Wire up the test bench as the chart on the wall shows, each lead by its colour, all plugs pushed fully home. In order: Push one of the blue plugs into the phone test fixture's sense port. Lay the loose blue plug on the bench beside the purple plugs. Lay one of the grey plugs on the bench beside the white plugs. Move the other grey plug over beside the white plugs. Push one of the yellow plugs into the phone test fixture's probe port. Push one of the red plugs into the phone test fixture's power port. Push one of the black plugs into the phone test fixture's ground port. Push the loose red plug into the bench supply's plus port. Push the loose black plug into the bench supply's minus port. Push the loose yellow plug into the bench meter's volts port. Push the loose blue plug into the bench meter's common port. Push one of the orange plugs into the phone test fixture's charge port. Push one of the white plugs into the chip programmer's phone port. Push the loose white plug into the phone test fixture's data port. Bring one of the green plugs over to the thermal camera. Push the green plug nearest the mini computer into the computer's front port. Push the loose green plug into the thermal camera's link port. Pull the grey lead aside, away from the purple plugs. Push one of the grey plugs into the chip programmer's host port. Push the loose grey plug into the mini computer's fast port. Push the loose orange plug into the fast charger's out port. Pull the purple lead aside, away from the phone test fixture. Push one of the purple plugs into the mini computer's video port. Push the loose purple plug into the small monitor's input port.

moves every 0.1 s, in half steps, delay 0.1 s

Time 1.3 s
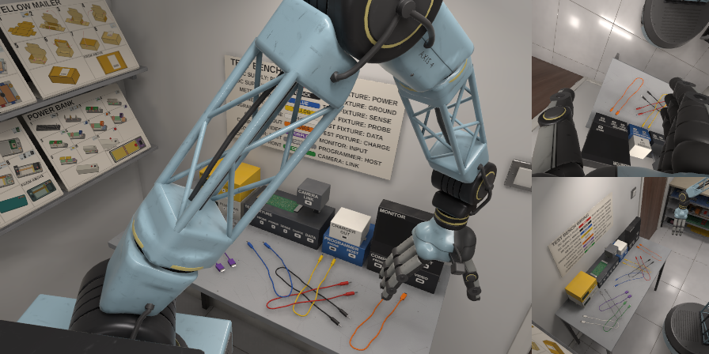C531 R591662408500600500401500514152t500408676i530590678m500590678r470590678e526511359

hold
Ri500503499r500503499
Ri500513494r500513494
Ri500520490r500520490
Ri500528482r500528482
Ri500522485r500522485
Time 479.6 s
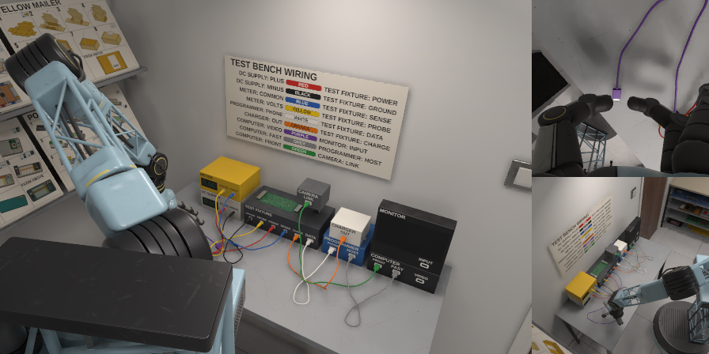C531 R417727528505600502587495549022t500476657i530625657m500521660r470625657e388565462

hold
hold
hold
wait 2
R502524500
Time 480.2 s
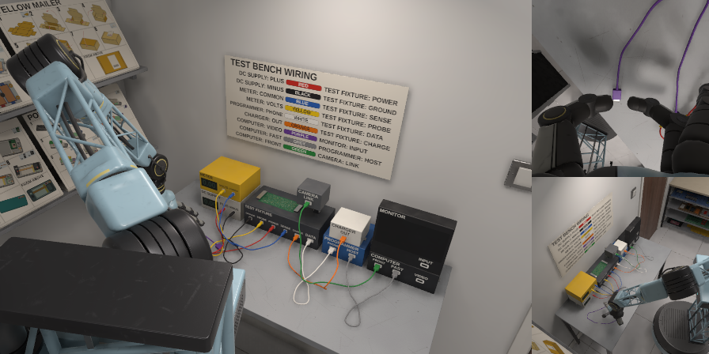C531 R417727528504600502587495548022t500476657i530625657m500521660r470625657e388564462

R500550500500502500500
R500568498e499550524
R500566498e499550522
R502548498
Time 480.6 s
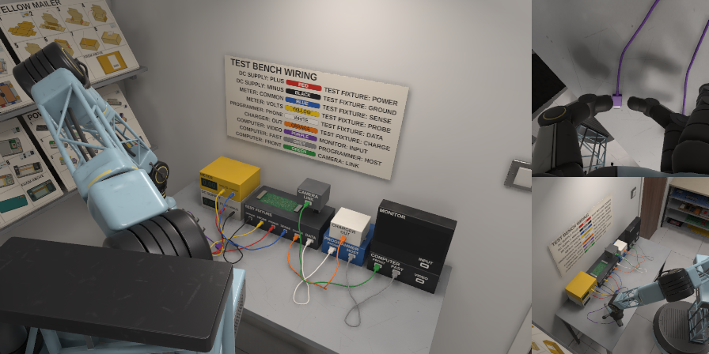C531 R416737527505600502588495548022t500476657i530625657m500521660r470625657e388573466

R502528500502500500500
R498516500
R498512500
hold
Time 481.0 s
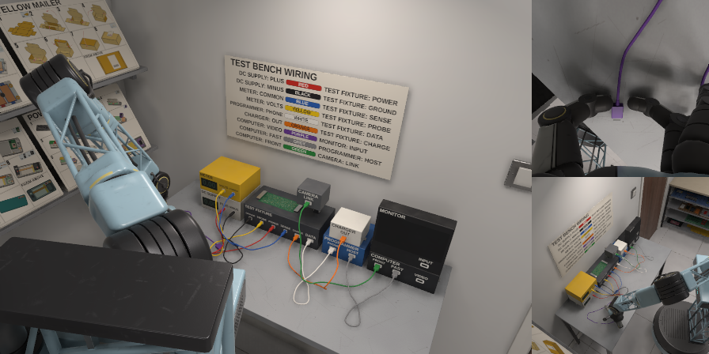C531 R417743527505600502588495548021t500477657i530625657m500521660r470625657e388576468

Rt500499502
hold
hold
Rt500498503
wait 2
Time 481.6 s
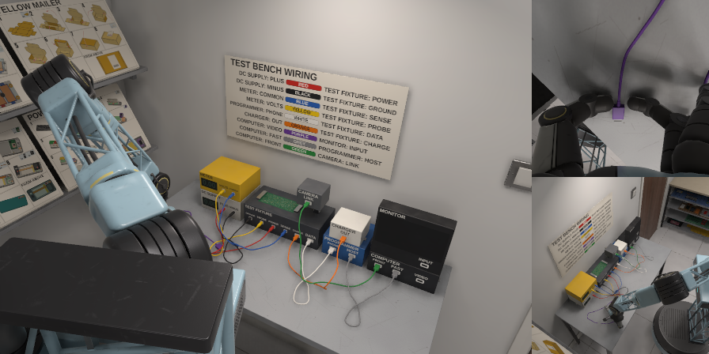C531 R417743527504600502588495548021t500477657i530625657m500521660r470625657e389576468

R502502500t500502502m500496500
Rt500504501m500495500
R502502500m500495500
R504502500t500504500m500495500
Rm500495500
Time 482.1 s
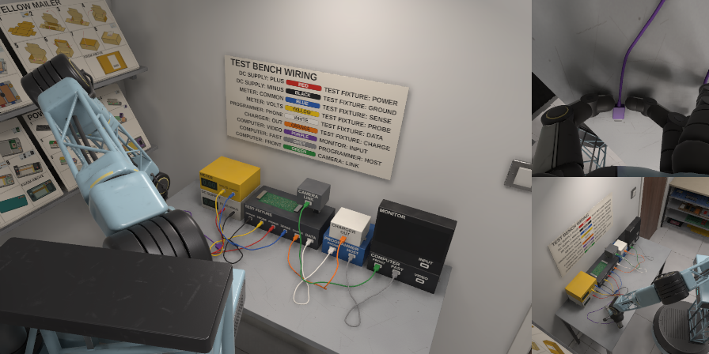C531 R416743527504600502588495548012t500481657i530625657m500516660r470625657e389576468

Rt500503501m500495500
Rt500503501m500495500
Rt500504501m500495500
Rt500504500m500495500
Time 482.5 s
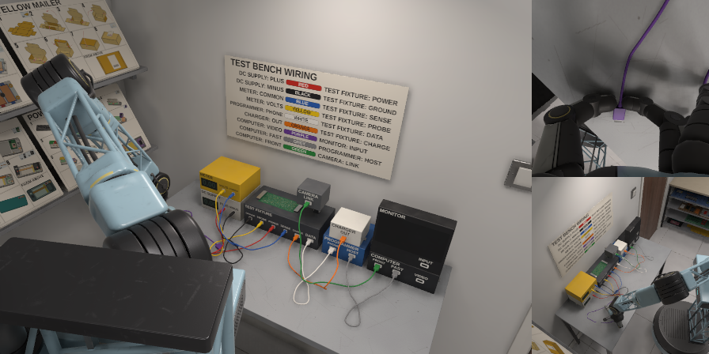C531 R417743527504600503588495548004t500483658i530625657m500511660r470625657e389576468

Rt500504500
Rt500504500m500499500
Rt500501499i500499501m500497498
Rt500502498i500495504m500494496r500497503
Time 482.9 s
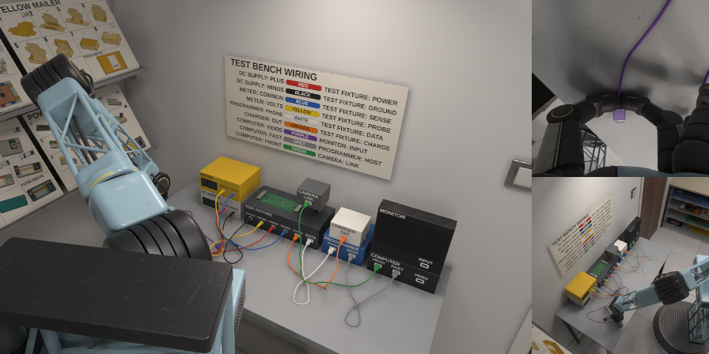C531 R417743527504600503588495548000t500486658i530625657m500509661r470625657e389576468

R502500502t500502498i500493506r500494505
R502494502i500492506m500494497r500493506
R502484500i500492506r500494505
R500474500i500492506r500493505
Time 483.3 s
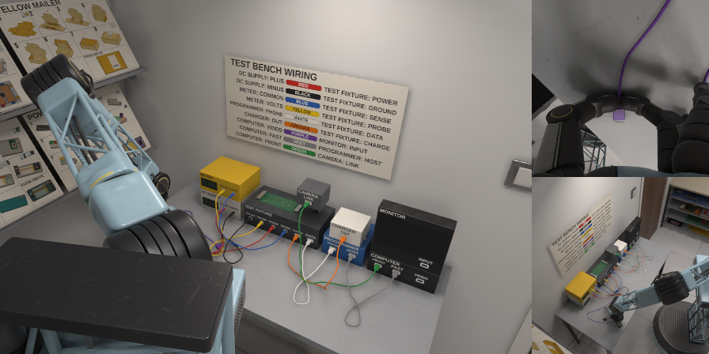C531 R417743527505600503588495548000t500486657i530617663m500508660r470619662e389575468

R500468500t500502499i500493505m500496498
R500468498i500493505r500496503
R500468498r500495503
R500474498
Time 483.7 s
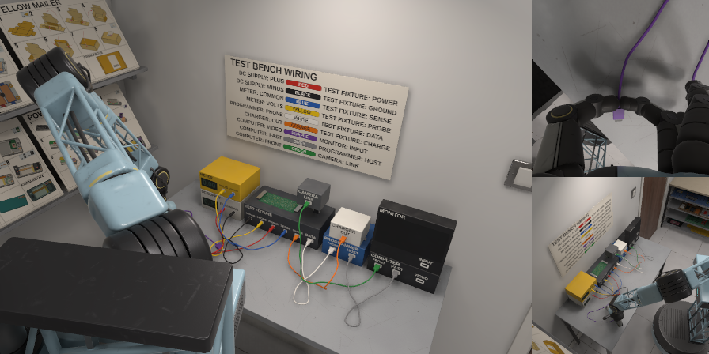C531 R417735527505600503588495548000t500486657i530608669m500508660r470612667e389570465

R500480500
Rr500498501
R502496502
R502500500
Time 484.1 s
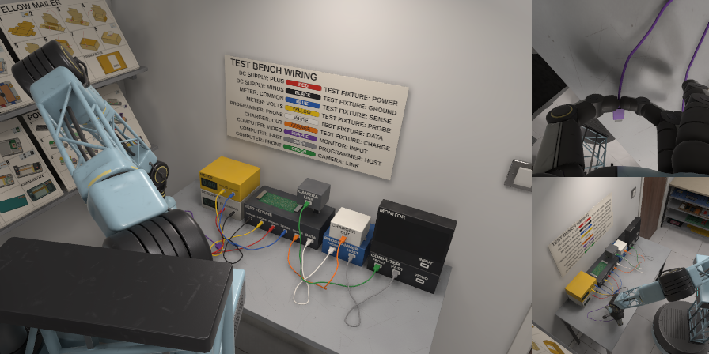C531 R417733527505600503588495548000t500486657i530607670m500508660r470608669e388568464

hold
hold
Rt500503499i500501499m500494497
Rr500501500
Ri500502499r500501499
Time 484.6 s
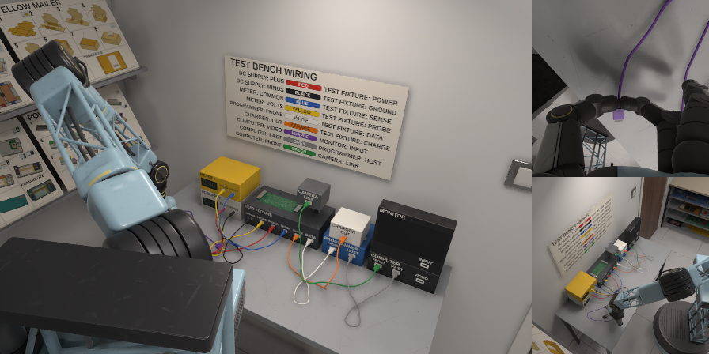C531 R417733527505600503588495548000t500486658i530609669m500507660r470608669e388568464

Ri500502499r500502499
Ri500502499
hold
Ri500507495r500507495
Ri500511491r500511491
Ri500511491r500511491
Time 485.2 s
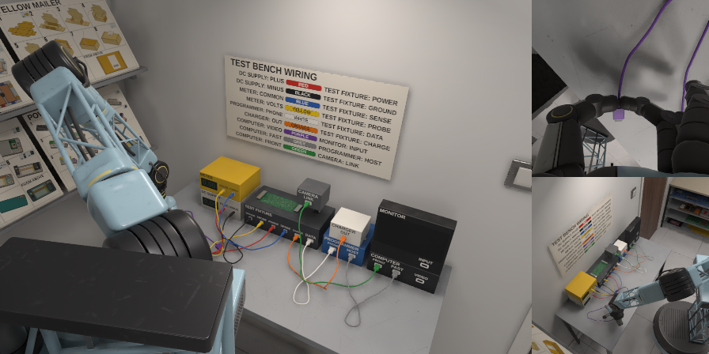C531 R417733527505600503588495548000t500486658i530615665m500507660r470615665e388568464

Ri500511491r500510492
Ri500506495r500505496
Ri500504497r500504497
Ri500502498r500502498
hold
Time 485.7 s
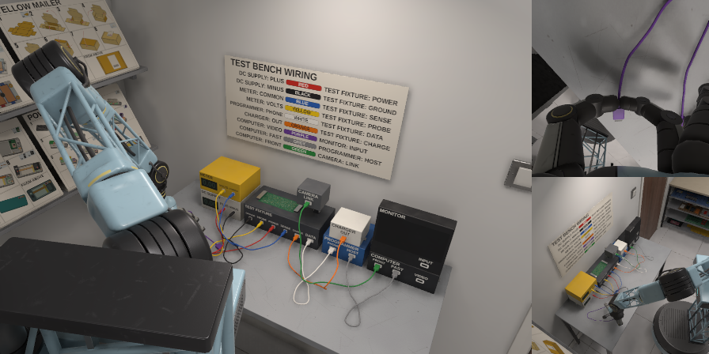C531 R417733527505600503588495548000t500486658i530625656m500507660r470626656e388568464

hold
hold
R502486504500496500500
R504472508498488500500
R506454512498480498500
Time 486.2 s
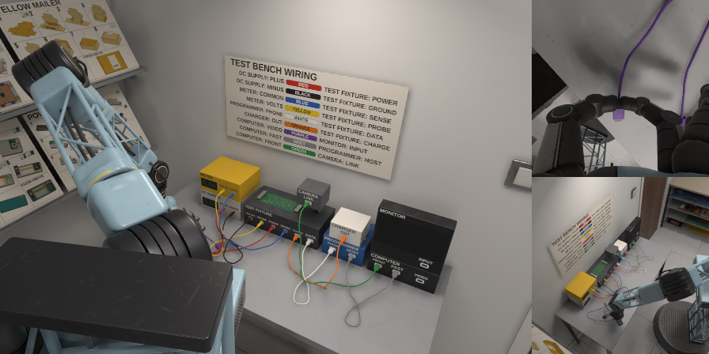C531 R417731528505600503587495549000t500486658i530626656m500507660r470626655e389566464

R508442514496476498500e502468484
R510424518496468498500e505456480
R513410522496462496500
R515392526496454496500
